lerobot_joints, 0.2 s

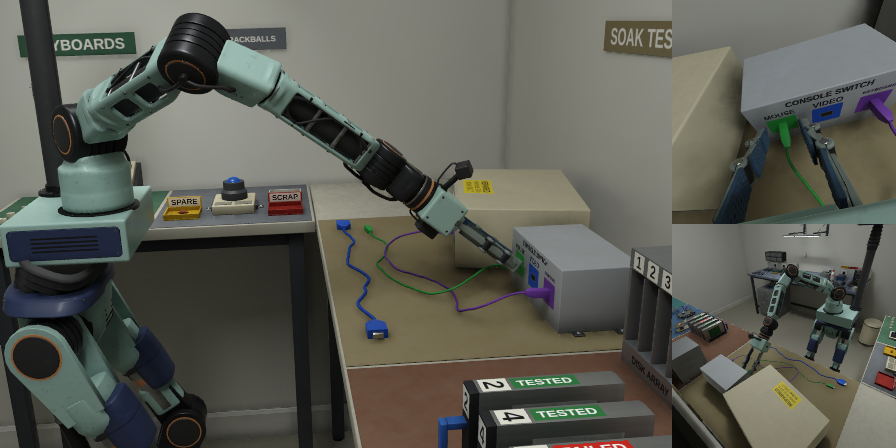R joints -130 -63 -132 90 47 -15 88, 768 -176 67, 78 0 -62, 0 -100 0, 48. Torso joints 380. Camera 387 -1313 481, 7 96 -28, 100 -8 -3
{"j1.pos": -130.0, "j2.pos": -63.2, "j3.pos": -131.9, "j4.pos": 90.0, "j5.pos": 47.4, "j6.pos": -14.5, "j7.pos": 88.0, "grip.pos": 35, "t1.pos": 380.2}

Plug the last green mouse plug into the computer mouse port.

{"j1.pos": -130.0, "j2.pos": -63.1, "j3.pos": -132.0, "j4.pos": 90.0, "j5.pos": 47.4, "j6.pos": -14.5, "j7.pos": 88.0, "grip.pos": 38, "t1.pos": 380.2}
